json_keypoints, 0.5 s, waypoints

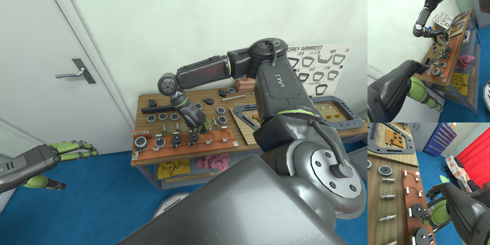R 332 -237 117, -1 -1 -100, -86 -51 1, 51, tips 15 14 124, 24 80 126, 7 80 125, -10 41 65, -21 40 59. L 335 171 196, 10 -29 -95, -33 89 -31, 96, tips 15 12 123, 21 -106 124, 4 -106 125, -13 -107 122, -28 -104 102. Base. Head -30 52. Camera 87 -37 555, 53 -31 -79, -50 -87 0
{"right": {"points": [333.0, -236.4, 236.6, 362.7, -219.1, 116.2, 301.3, -255.6, 117.0], "thumb": [15.2, 13.5, 124.1], "index": [24.0, 80.1, 125.6], "middle": [6.7, 79.8, 125.3], "ring": [-10.1, 41.3, 64.9], "little": [-21.4, 39.8, 58.7]}, "left": {"points": [323.1, 205.8, 310.4, 315.6, 222.7, 178.4, 353.9, 119.1, 214.0], "thumb": [15.0, 12.0, 123.1], "index": [21.1, -105.6, 124.2], "middle": [4.0, -106.2, 125.3], "ring": [-12.6, -106.9, 121.5], "little": [-28.2, -104.4, 102.2]}, "base": [0.0, 0.0, 0.000], "head": [-0.524, 0.909]}

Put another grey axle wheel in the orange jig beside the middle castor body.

{"right": {"points": [333.9, -235.8, 240.0, 363.1, -218.7, 119.4, 301.6, -255.2, 120.6], "thumb": [15.2, 13.7, 124.2], "index": [23.9, 79.9, 125.6], "middle": [6.2, 80.1, 125.3], "ring": [-10.1, 40.3, 65.7], "little": [-21.5, 38.8, 59.6]}, "left": {"points": [323.5, 206.2, 310.4, 315.9, 223.0, 178.4, 354.2, 119.5, 214.0]}, "base": [-0.5, -1.0, -0.001]}
